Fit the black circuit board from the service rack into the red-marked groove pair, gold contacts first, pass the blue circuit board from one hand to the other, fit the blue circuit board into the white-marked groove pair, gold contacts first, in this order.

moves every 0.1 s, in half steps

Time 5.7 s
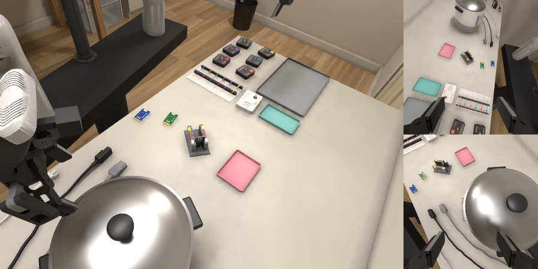C550 R458590300532594514537501407085e407489359 L546573424462581456410479538085e511500503

hold
L497506495498496497500
L492514484497488492500
L488520475495484486500
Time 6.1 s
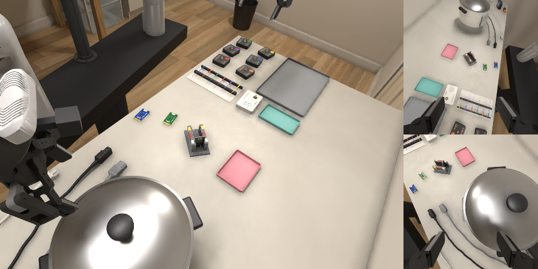C550 R458590300532594514537501407085e407489359 L545576421468582453407483533085e508498504

L485522471493480483500e436468510
L485524471493478483500
L484526470493478483500
L484528470493478483500
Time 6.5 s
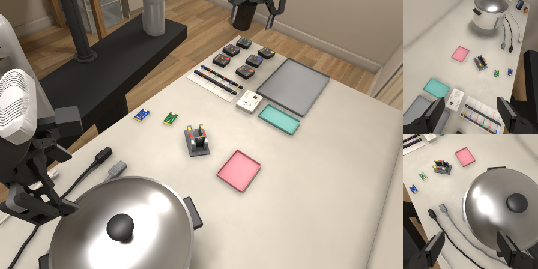C550 R458590300532594514537501407085e407489359 L541582415486582445402496518085e496492506

L483526468492480484500
L482526466492480484500
L482528466492480484500
L478528464492482484500
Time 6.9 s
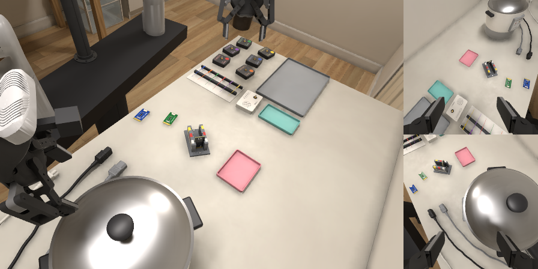C550 R458590300532594514537501407085e407489359 L538588407503579439400507504085e487490507

L481530465491482487500
L479532461489484488500
L480532463491484487500
L478530464490486490500
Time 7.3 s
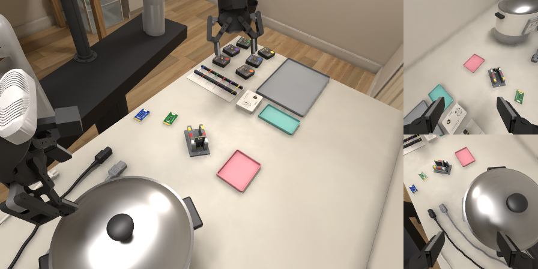C550 R458590300532594514537501407085e407489359 L533595399518574435402516491085e484490505

L479530466490488492500
L482532466493488493500
L478530464493490493500
L477534463491492494500
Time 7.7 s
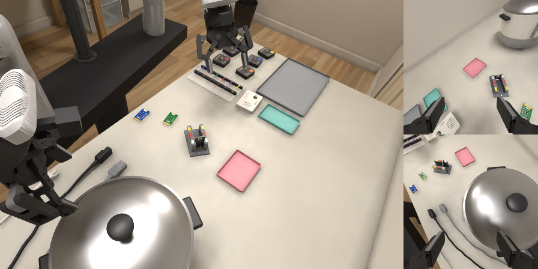C550 R458590300532594514537501407085e407489359 L528602391526569432404520483085e487492500

L477538460489492498500e567532474
L474538455487492499500e553536461
L469542444486494500500e552546448
L462552434485498506500
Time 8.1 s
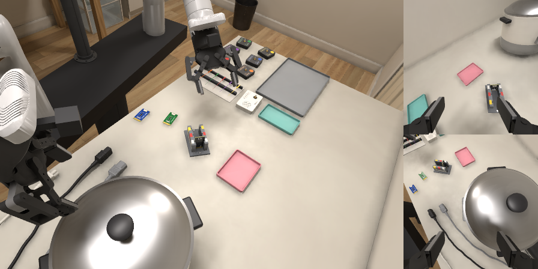C550 R458590300532594514537501407085e407489359 L522611380530563428405518476085e499500491

L459562429483500511500
L458562427483504514500
L462556437485506517500
L472542451487506516500
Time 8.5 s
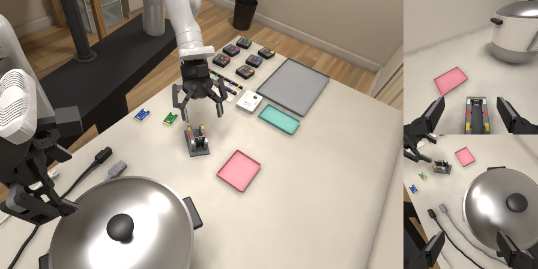C550 R458590300532594514537501407085e407489359 L514624365521557421403504477085e514517478

L482526471491506511500
L492512488
hold
hold
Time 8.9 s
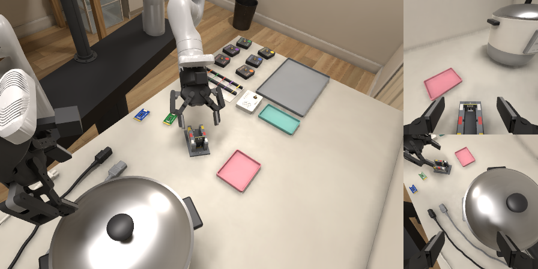C550 R458590300532594514537501407085e406489359 L512626363518556419402500479085e520523476

hold
L500502500
hold
L500502500
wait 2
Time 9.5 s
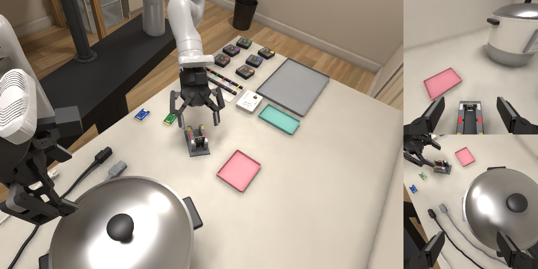C550 R458590300532594514537501407085e407489359 L512626363517555419402500479085e520524476

L499504498500500500460
L502520496500500500460
L503534493503500501460
L504536495
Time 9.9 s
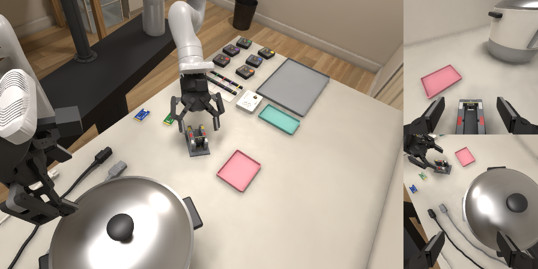C550 R458590300532594514537501407085e407489359 L512631362517556419402500479082e521527474

L501526497
L500518500500500500467
hold
hold
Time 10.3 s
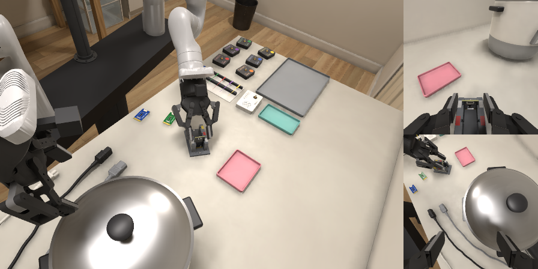C550 R458590300532594514537501407085e407489359 L512635362517556419402500479045e522530472

L500500500500500500460
L500500500500500500460e509506503
L500500500500500500464e509506503
Le503502501
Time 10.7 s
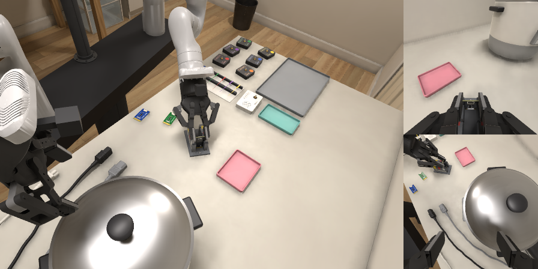C550 R458590300532594514537501407085e407489359 L512634362517556419402500479027e524531472

L500500500
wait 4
L500498500
hold
hold
L500490500
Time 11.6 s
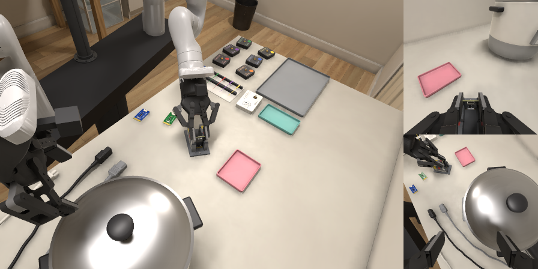C550 R458590300532594514537501407085e407489359 L512634362517557419402500479027e523530472

L500480500
L500472500
L500468500
L500466500
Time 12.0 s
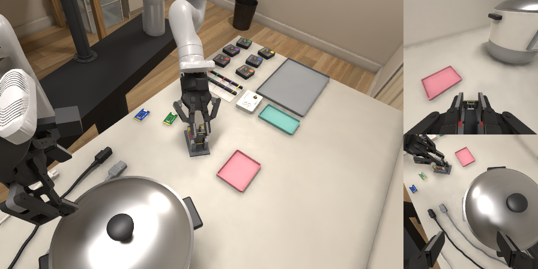C550 R458590300532594514537501407085e407489359 L513629362517556419402500479027e521525475

L500470500
L501476502
L498482504
L498490511
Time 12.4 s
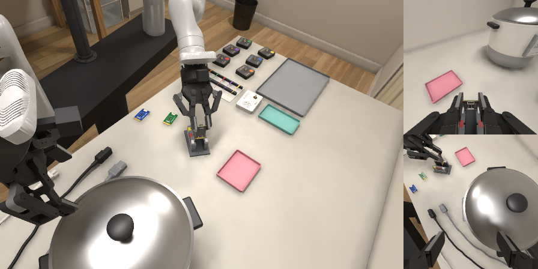C550 R458590300532594514537501407085e407489359 L513623362517556419402500479027e518520477

L496494519
L496498522
L495506521
L497512514
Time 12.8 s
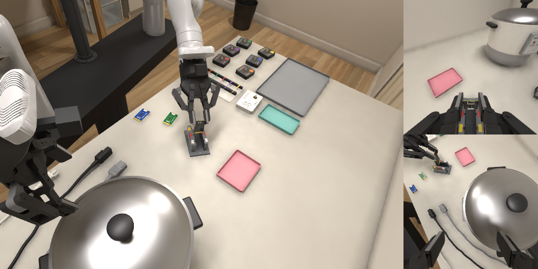C550 R458590300532594514537501407085e407489359 L511623367517556419402500479027e519519479

L500514507
hold
hold
L500500500
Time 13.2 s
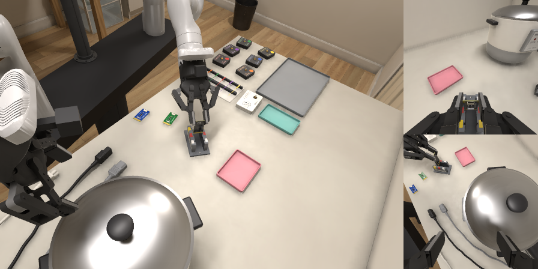C550 R458590300532594514537501407085e407489359 L511624367517556419402500479027e520520479

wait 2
L500504500
L500506500501500502500
L500508500
L500508500
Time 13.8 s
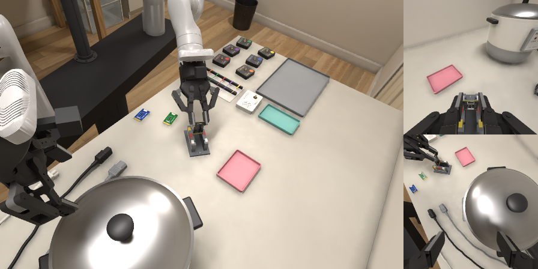C550 R458590300532594514537501407085e407489359 L511625367517557420402499479027e520521479

L500510500
L498510501
hold
hold
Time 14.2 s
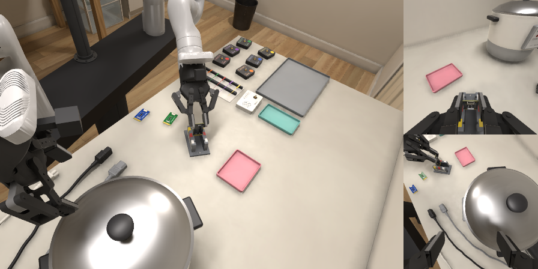C550 R458590300532594514537501407085e407489359 L511627368517557419402499479027e521522478

hold
L500508500
L500516500
L500520500
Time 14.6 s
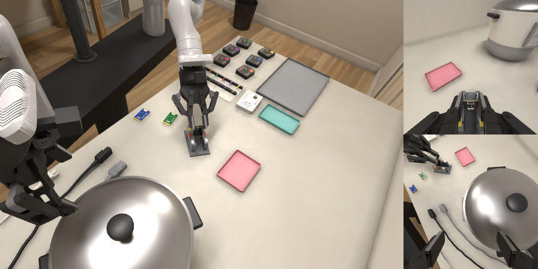C550 R458590300532594514537501407085e407489359 L511630367517557420402499479027e522523477

L500520500
L500520500
L500518500
L500514500
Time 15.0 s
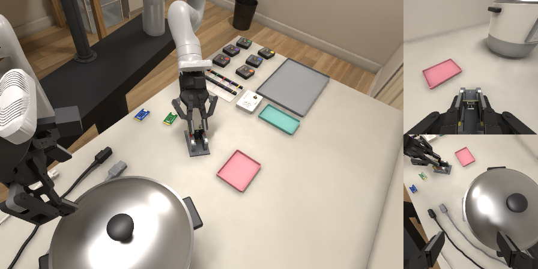C550 R458590300532594514537501407085e407489359 L511634367517557420402499479027e523527475

L500512500
L500506500
hold
hold
L500504500500500500512
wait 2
